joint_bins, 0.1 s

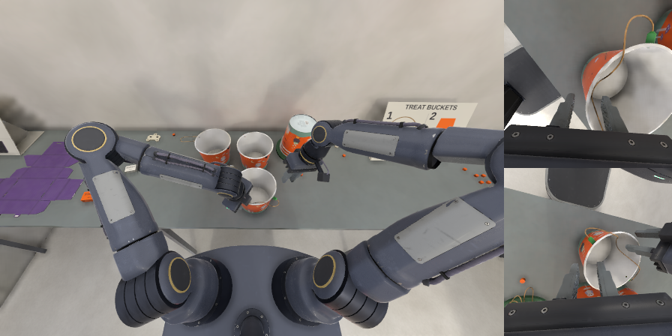R joints 27 21 41 115 -18 53 7, 383 -131 237, -3 32 -95, -28 91 31, 26. L joints 20 57 63 130 -88 63 -23, 342 33 140, 20 -14 -97, 80 -55 24, 40. Torso joints 573. Base. Head 0 54. Camera 45 -1 777, 58 0 -81, 0 -100 0

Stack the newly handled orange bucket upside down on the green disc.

132 125 128 126 137 128 131 61 128 129 127 128 126 128 129 0 128 128 128 128 128 128
